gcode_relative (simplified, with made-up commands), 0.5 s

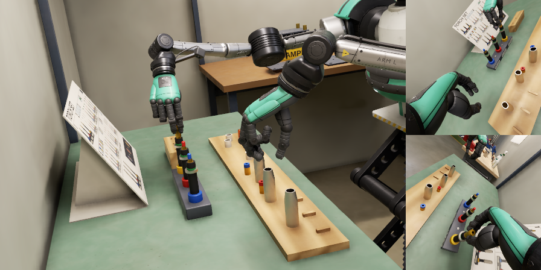R 649 -87 142, 0 0 -100, 15 99 0, 9, tips 15 33 125, 24 56 127, 7 57 126, -10 41 66, -21 39 59. L 522 288 179, 0 0 -100, -87 50 0, 23, tips 15 -27 124, 24 -66 126, 7 -65 126, -10 -40 66, -21 -39 59. Base. Camera 774 1107 519, -15 -93 -32, -97 20 -12

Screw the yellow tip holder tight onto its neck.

T1 G91 G1 X-0.8 Y-0.5 Z0.1 A0.4 B0.1 C0.4 S0.0
T1 M100 (thumb) 1.1 11.3 -2.5
T1 M100 (index) -0.8 -6.0 -1.7
T1 M100 (middle) -1.0 -0.9 -2.4
T1 M100 (ring) 0.1 0.0 -5.3
T1 M100 (little) 0.7 0.0 -3.5
T2 G91 G1 X0.0 Y0.0 Z0.0 A0.0 B0.0 C0.0 S23.2
